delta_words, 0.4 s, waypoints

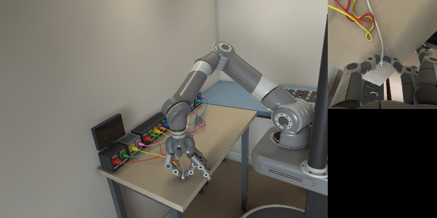R -2 624 780, 0 100 0, 100 0 -10, 5, tips 0 -17 175, 30 99 175, 0 11 176, -30 99 175. Base. Camera 653, -5 40 92, 99 13 0

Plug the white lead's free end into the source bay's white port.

R right 55 away 18 cw 1 close 5t500524489i500497502m500466480r500500500 B500500500
